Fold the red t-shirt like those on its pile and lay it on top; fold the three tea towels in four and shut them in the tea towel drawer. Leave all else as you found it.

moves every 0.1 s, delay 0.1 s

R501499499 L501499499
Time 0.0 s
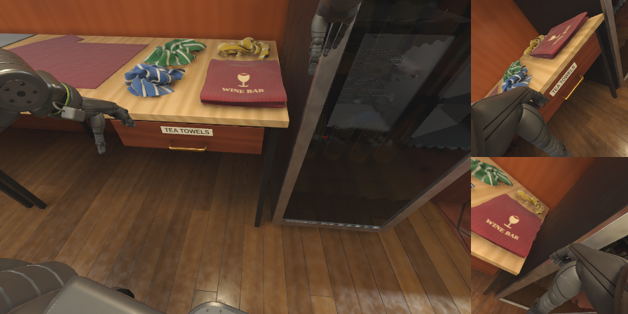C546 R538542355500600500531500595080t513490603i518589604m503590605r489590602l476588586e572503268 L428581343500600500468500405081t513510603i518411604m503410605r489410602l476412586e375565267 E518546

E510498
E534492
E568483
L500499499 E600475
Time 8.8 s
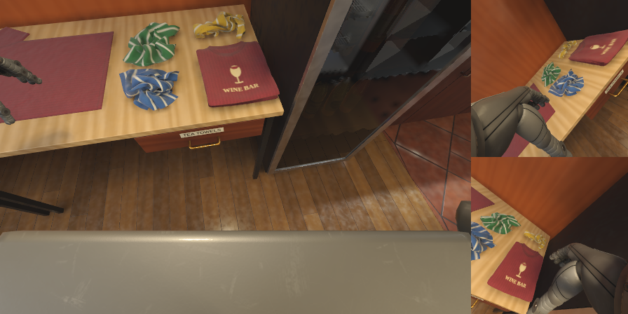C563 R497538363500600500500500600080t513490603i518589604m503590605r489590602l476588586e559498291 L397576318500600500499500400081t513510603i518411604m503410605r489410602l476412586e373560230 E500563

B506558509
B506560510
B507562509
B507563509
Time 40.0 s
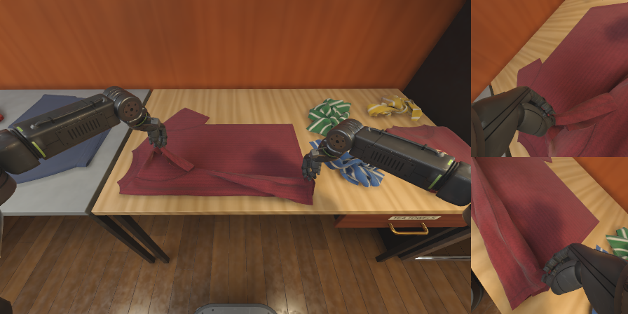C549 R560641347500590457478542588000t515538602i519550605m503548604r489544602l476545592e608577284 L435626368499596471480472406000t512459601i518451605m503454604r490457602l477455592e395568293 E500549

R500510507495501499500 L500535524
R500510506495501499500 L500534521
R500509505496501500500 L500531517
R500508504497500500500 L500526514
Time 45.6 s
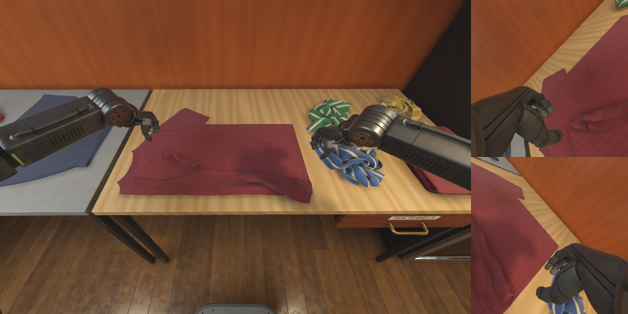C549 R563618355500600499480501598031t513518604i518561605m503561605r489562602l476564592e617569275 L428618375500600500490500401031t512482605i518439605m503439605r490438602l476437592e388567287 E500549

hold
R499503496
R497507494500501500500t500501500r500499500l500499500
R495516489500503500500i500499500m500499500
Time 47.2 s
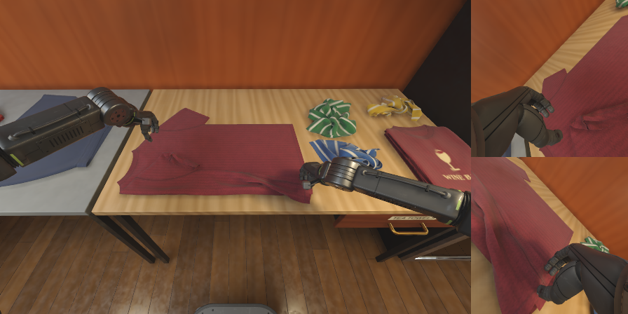C549 R559648347500600500490500599026t513520604i518558605m503559605r489559602l476561592e614580274 L428618375500600500490500400031t512482605i518439605m503439605r490438602l476437592e388567286 E500549

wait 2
R500500499
hold
R500501499
R500502499
hold
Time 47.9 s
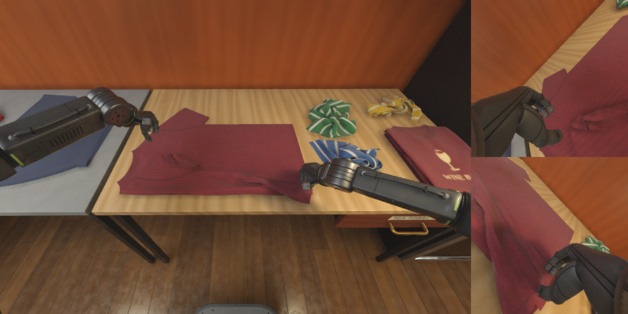C549 R559648347500600500490500599026t513520604i518558605m503559605r489559602l476561592e614581274 L428618375500600500490500400031t512482605i518439605m503439605r490438602l476437592e388567286 E500549

R500502499
R500502499
R500502499
R500502499
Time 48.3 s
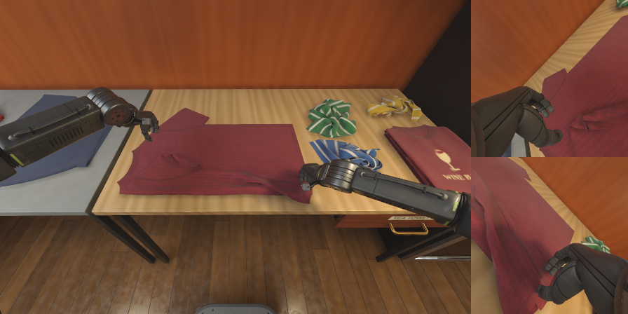C549 R559649347500600500490500599026t513520604i518558605m503559605r489559602l476561592e614581274 L428618375500600500490500400031t512482605i518439605m503439605r490438602l476437592e388567286 E500549

hold
R500502499
R500502499
R500502499
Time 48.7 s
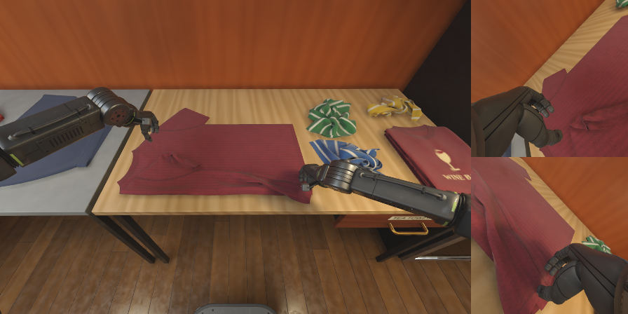C549 R559650347500600500489500599026t513520604i518558605m503559605r489559602l476561592e614582274 L428618375500600500490500400031t512482605i518439605m503439605r490438602l476437592e388567286 E500549

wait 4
R500500499
hold
R500501499r500497500l501497500
R500502499t501513497i500493498m500496499r500494500l501494500
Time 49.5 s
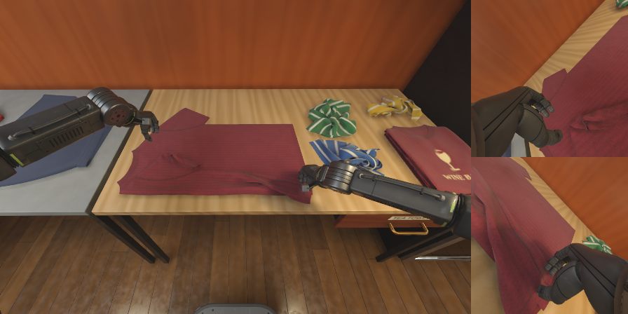C549 R559651347500600500489500599026t513520604i518558605m503558605r489559602l476561592e613582274 L428618375500600500490500400031t512482605i518439605m503439605r490438602l476437592e388567286 E500549

R500502499t503529489i499484495m500492497
R500502499t505539479i499478492m500488496
R500502499t504527485i499485494r500497500l500497500
Rt499480508i501508503m500505503r500501500l500501500
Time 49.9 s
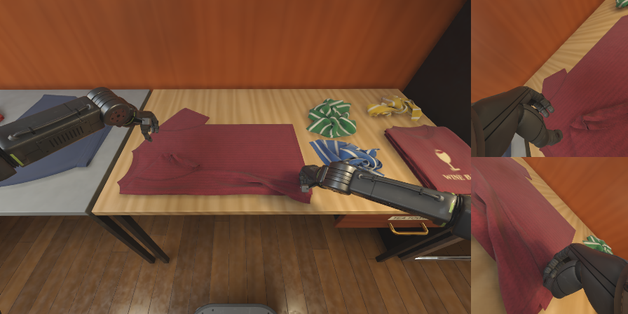C549 R559651347500600500489500599000t514543597i517548602m503551603r489554602l477555592e613582274 L428618375500600500490500400031t512482605i518439605m503439605r490438602l476437592e388567286 E500549

R500502499t499481508i501505502m500506503
Ri501504502m500505503
Rt499495502i500499501m500499501r500498500l500498500
Rt501508498i500498500m500499500r500495500l500495500
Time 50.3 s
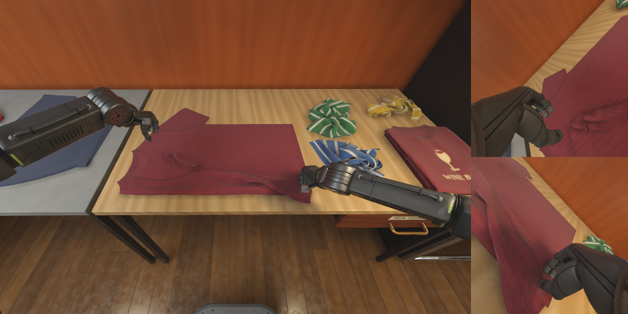C549 R559652347500600500489500599011t513529603i517552604m503552604r489554602l477556592e613583274 L428618375500600500490500400031t512482605i518439605m503439605r490438602l476437592e388567287 E500549

R500502499t502522492i500492497m500496499r500495500
Rt504528486i500487494m500494497r500496500l500496500
R500501499t504528483i499485493m500492497
Rt505524483i499483492m500493496r500498500
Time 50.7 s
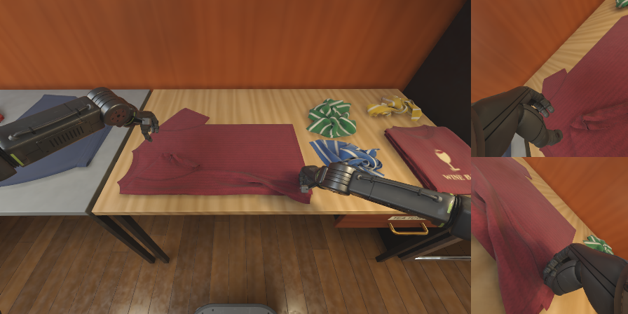C549 R559652347500600500490500599000t513543599i518548603m503548603r489549602l477551592e613583274 L428618375500600500490500400031t512482605i518439605m503439605r490438602l476437592e388567286 E500549

Rt505521485m501493497l500499500
R500499499t501484507i501501502m500502503r500501500l500501500
Rt502495503i502499500m500502502r500499500l500499500
Rt503512494i501490496m500497499r500498500l500498500
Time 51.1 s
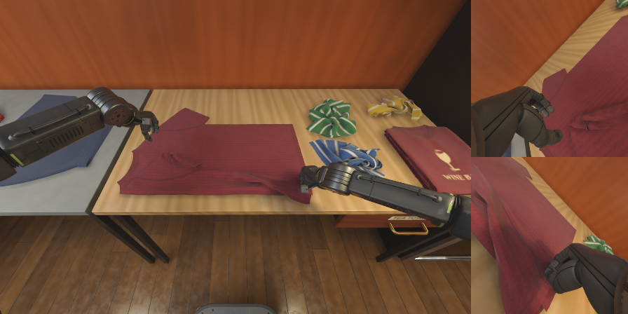C549 R558652347500600500489500599000t512545599i516549604m504546603r489548603l477549592e613583274 L428618375500600500490500400031t512482605i518439605m503439605r490438602l476437592e388567287 E500549

Rt506530480i500482491m501492496r500497500l500497500
Rt506529480i499482491m501491496
Rt500485505i501500501m500503502r500502499l500503500
Rr501503499
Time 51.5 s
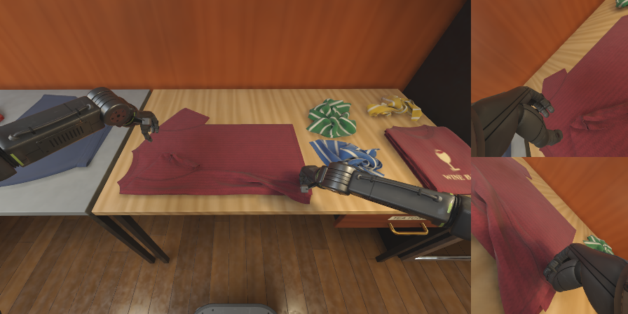C549 R558652347500600500489500599000t512546599i516548604m504546604r489546603l477547592e613583274 L428618375500600500490500400031t512482605i518439605m503439605r490438602l476437592e388567286 E500549

Ri500500501m499504502r501504499
R500499500t500499502i500498500m500497501r500496500l500494500
R501497502t500502501i500496501r500496501l500494500
R501494504t500503500i500496500m500496500l500494500
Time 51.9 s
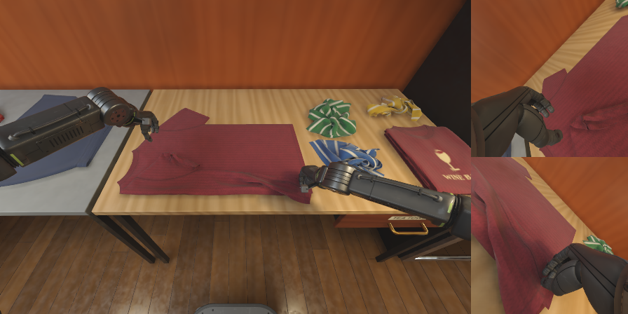C549 R558652347500600500490500599001t512534604i518548605m503547605r490549602l476549592e613583274 L428618375500600500490500400031t512482605i518439605m503439605r490438602l476437592e388567287 E500549

R501492507t500505500i500494500m500495500r500495500l501494499
R501491510t500505500i500494499m500495500r500494500
R502492513t500506500i500494499m500495500r500494500
R502493515t501509497i499495498m500497498l500499500
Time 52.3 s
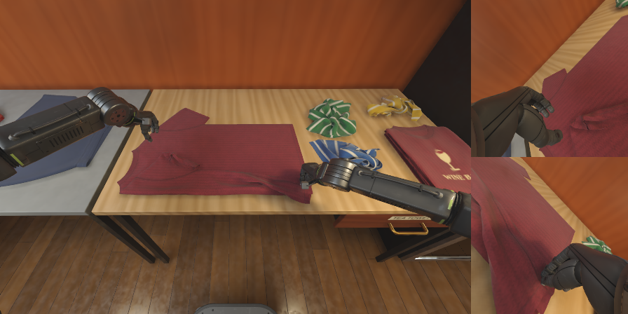C549 R559650349500600500489500599000t512536605i518544606m503542606r490542603l477541592e613582275 L428618375500600500490500400031t512482605i518439605m503439605r490438602l476437592e388567286 E500549

R502496513t503528488i498485494m501491496
R501497510t507541475i497477488m501487493
Rt508544469i497473484m501485491
hold
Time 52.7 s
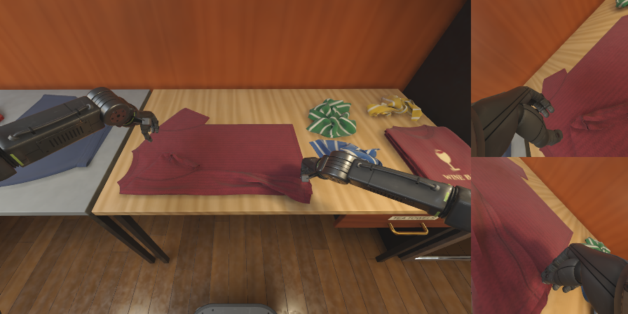C549 R559649353500600500490500599000t512539605i517543606m505540606r490538603l477540592e611582277 L428618375500600500490500400031t512482605i518439605m503439605r490438602l476437592e388567286 E500549

Ri497475485
R500499500t509539471i497477486
Rt501496501i500501500m500501499r500501500l500501500
Rt500492501i500501501m500502500r500504500l500504500
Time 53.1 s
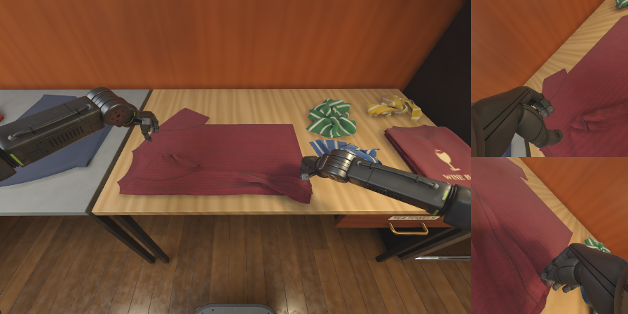C549 R559648354500600500489500599000t511545603i518541605m503539606r490538603l477540592e611582277 L428618375500600500490500400031t512482605i518439605m503439605r490438602l476437592e388567286 E500549

Ri501500500m500502500
Rt500499499i500496499m500500499
Rt499497499i501498499m500501500
R500499498t499496500i501501500m500502501r500501500l500501500
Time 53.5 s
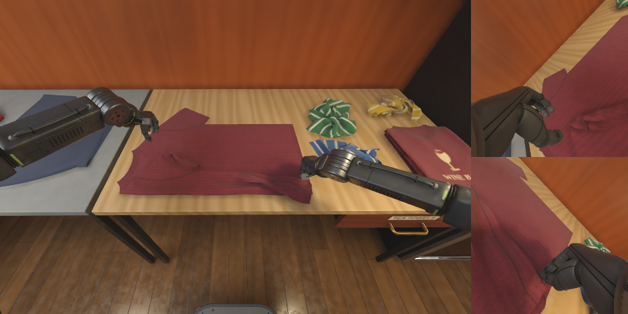C549 R559648354500600500490500599000t512540603i519542606m503540605r490542603l477543591e611582278 L428618375500600500490500400031t512482605i518439605m503439605r490438602l476437592e388567286 E500549

R500498497t499495500m500503501l500502500
R500496496t499489501i500508502m499509501r500507500l500506500
R499495494t499493501i501507502m499506501r500503500l500503500
R499494492t499490501i501511503m499508501r500507500l500506500
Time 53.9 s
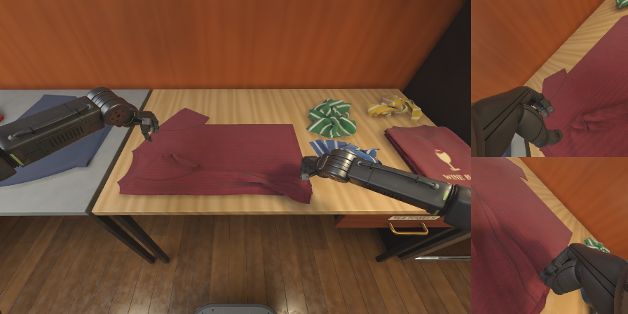C549 R559648354500600500490500599000t511536602i520542605m503543605r490544602l477546591e611581277 L428618375500600500490500400031t512482605i518439605m503439605r490438602l476437592e388567286 E500549

R498495491t500497500i500505500m500502500r500502500l500502500
R498496490t501493501i500509501m501507500r500507500l500507500
R498498489t501499501i499505500m501502500r500502500l500502500
R498501489t501494501i499510500m501506500r500506500l500507500
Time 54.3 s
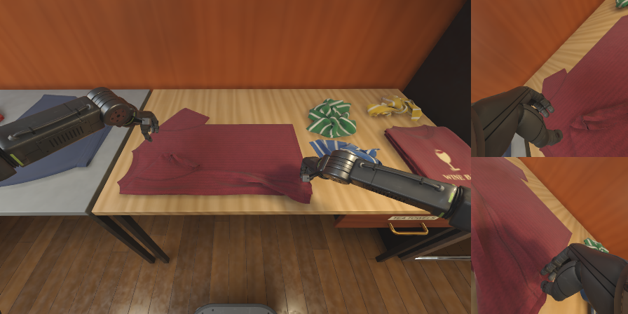C549 R559646351500600500490500599008t511528603i520549607m502550606r490550602l477551592e613581276 L428618375500600500490500400031t512482605i518439605m503439605r490438602l476437592e388567286 E500549

R498504489t501500500i499504499m500500499r500500499l500501500
R498506491t501495500i499508499m500505500r500505500l500506500
R499508493t501491500i499509497m500509499r500510500l500509500
R499510496i499509498m500510500l500510500
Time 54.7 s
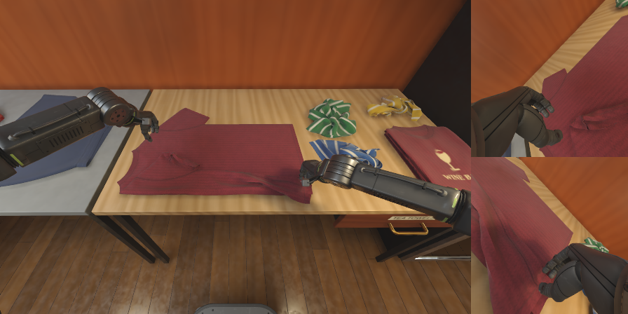C549 R558647348500600500490500599017t512524604i518554607m503554605r490554602l476556592e613581275 L428618375500600500490500400031t512482605i518439605m503439605r490438602l476437592e388567286 E500549

R499510498i500506499
R500509499
R500507499
hold
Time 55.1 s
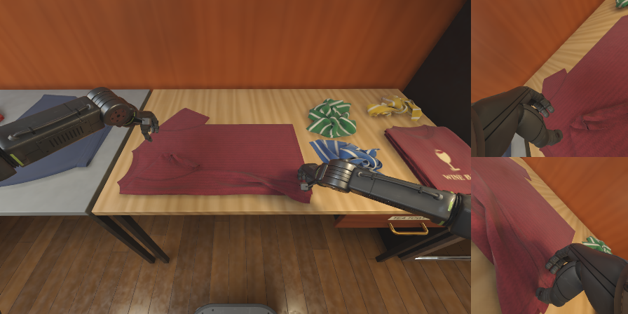C549 R558651348500600500490500599035t512516604i518563605m503563605r490564602l476566592e613583274 L428618375500600500490500400031t512482605i518439605m503439605r490438602l476437592e388567286 E500549

R500502499
hold
Rm501500500
Rt500499501
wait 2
Rm500501500
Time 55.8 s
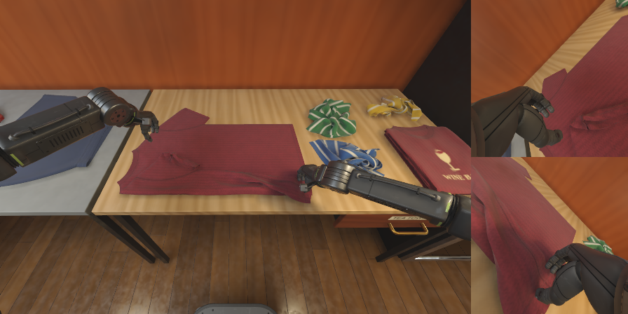C549 R558652348500600500490500599035t512516605i517563605m504563605r490564602l476566592e613583275 L428618375500600500490500400031t512482605i518439605m503439605r490438602l476437592e388567287 E500549

R500501499i499500500
Rm500501501
R500502499t500499500
hold
Rt501498500
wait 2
Rt500502500i500499500m500500501r500497500l500496500
Rt501516497i500492499m500496499r500494500l500493500
Rt502528492i500486497m500493498
Rt503531488i500483495m500490497r500495500l501496500
Rt502521491i500487496m500491498r500495500l501496500
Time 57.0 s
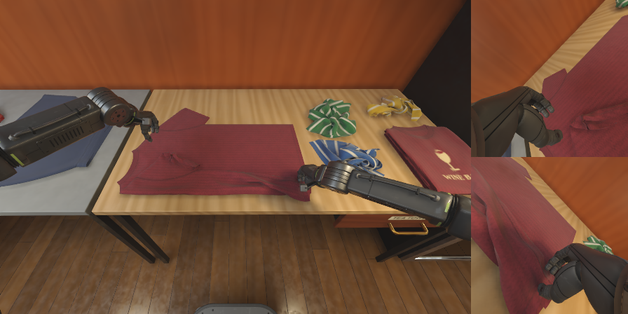C549 R558652348500600500490500599018t513528602i517557604m503560604r490559602l476560592e613583275 L428618375500600500490500400031t512482605i518439605m503439605r490438602l476437592e388567287 E500549

R501501499t501506499i500493499m500495500r500495500l500495500
R501502499t500499502i500496500m500498501r500496500l500495500
Rt499496502i500497500r500496500l500496500
Rt499495502i500498500r500496500l500496500
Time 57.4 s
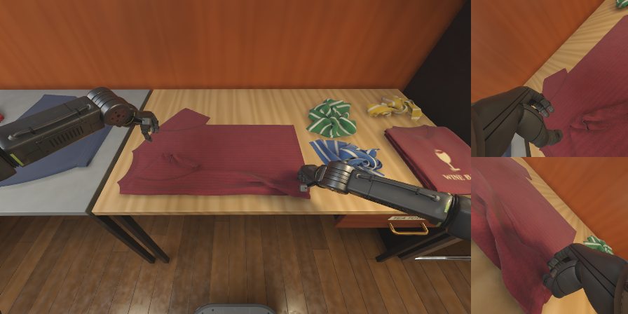C549 R558652348500600500489500599003t514538600i517552604m503554604r490553602l477555592e613583275 L428618375500600500490500400031t512482605i518439605m503439605r490438602l476437592e388567287 E500549

Rt499494502i500499500
Rm500499501
Rt499495502i500502501m500500501r500501500l500502500
Rt499493502i500503501m500501501r500505500l500505500
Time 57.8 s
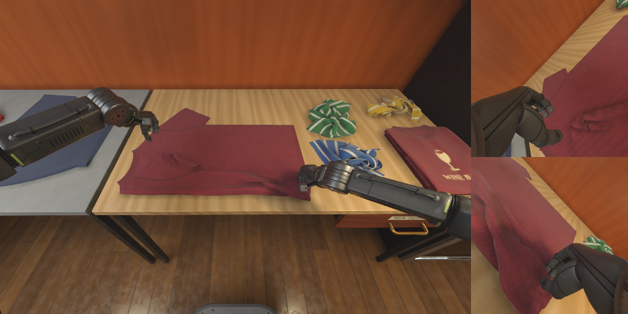C549 R558652348500600500489500599008t514532602i517551604m503553604r490550602l477551592e613584275 L428618375500600500490500400031t512482605i518439605m503439605r490438602l476437592e388567287 E500549

Rt499493502m500501501r500504500
Rt499497501i500500501m500498501r500501500l501500500
Rt501509498i500497500m500499500r500496500l500496500
Rt503525489i500488496m500494498
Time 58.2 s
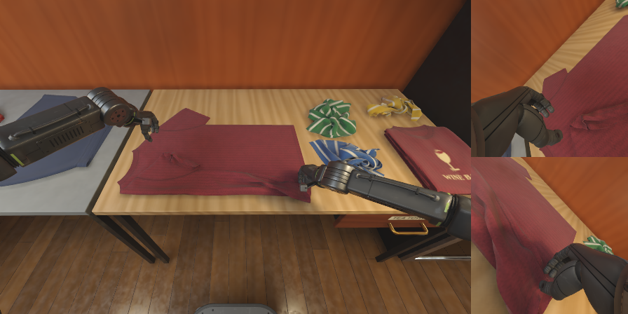C549 R558652348500600500489500599012t513527604i517552605m503553605r490553602l477555592e613583275 L428618375500600500490500400031t512482605i518439605m503439605r490438602l476437592e388567287 E500549

R501502498t505536479i499481491m500490496r500496500l500496500
Rt505531480i499481491m501489496r500497500
R500502498t504530480m501490496
Rt504531479m501489495r500498500l500498500
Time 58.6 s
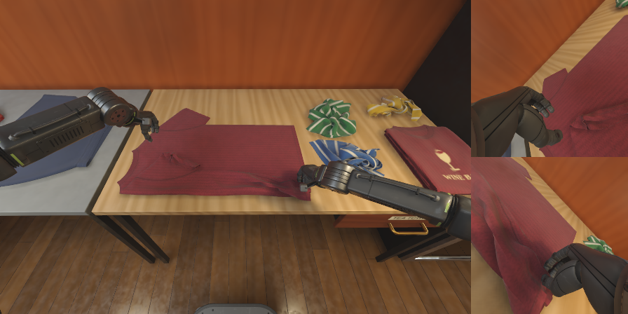C549 R558652348500600500490500599000t515537601i521549604m503551604r490548602l477550592e613583274 L428618375500600500490500400031t512482605i518439605m503439605r490438602l476437592e388567287 E500549

Ri497479490m500488495r500498500l500498500
Rt505531478l500498500
Ri498478489r500498500
Rl500499500
hold
